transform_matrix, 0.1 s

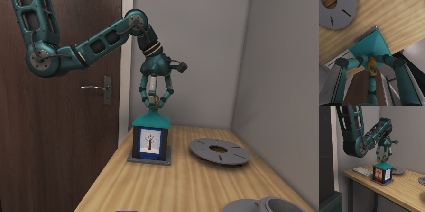R 448 -62 171, 0 1 -100, -99 -13 0, 22, tips 0 -20 151, 17 10 151, -17 10 152. Base. Camera 302 -603 275, 29 94 -19, 96 -28 7
matrix: 0.130 -0.992 0.001 0.448 -0.991 -0.130 0.006 -0.062 -0.005 -0.002 -1.000 0.171; gripper: 0.022; thumb: 0.000 -0.020 0.151; index: 0.017 0.010 0.151; middle: -0.017 0.010 0.152
base: 0.000 0.000 0.000

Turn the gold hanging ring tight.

matrix: 0.335 -0.942 -0.001 0.448 -0.942 -0.335 0.006 -0.062 -0.006 -0.001 -1.000 0.171; thumb: 0.000 -0.020 0.150; index: 0.017 0.009 0.151; middle: -0.016 0.009 0.151
